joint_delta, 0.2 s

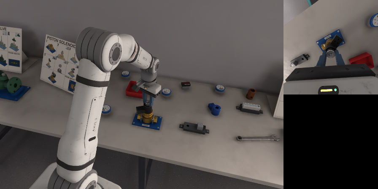R joints 4 26 106 0 48 10, 568 -31 145, 0 0 -100, 23 97 0, 28. Torso joints 537. Base. Camera -113 -298 849, 68 30 -67, 41 -91 1

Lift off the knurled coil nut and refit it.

R500501499500500565472 B500500500
